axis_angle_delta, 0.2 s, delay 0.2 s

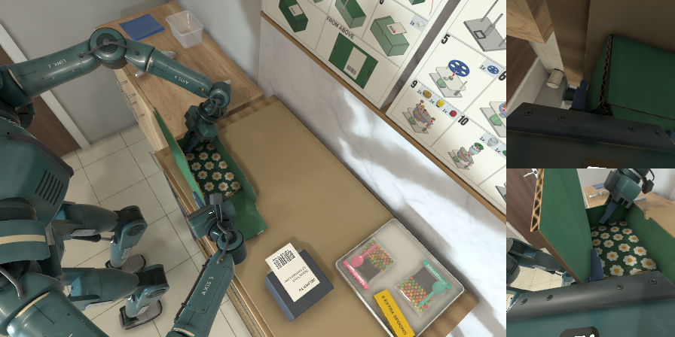R 412 -135 81, -4 93 -37, 100 6 2, 3. L 452 67 38, -61 1 -79, 6 -100 -6, 15. Base. Camera 354 -522 815, 27 46 -85, 88 -47 2

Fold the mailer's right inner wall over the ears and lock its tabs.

right position: 0.2 -0.3 -0.3; rotation: -0.72 -0.12 -0.68 0.7; gripper: 0.0
left position: 0.0 0.2 -2.3; rotation: 0.83 0.30 -0.46 0.9; gripper: 1.4
base: 0.0 0.0 0.0
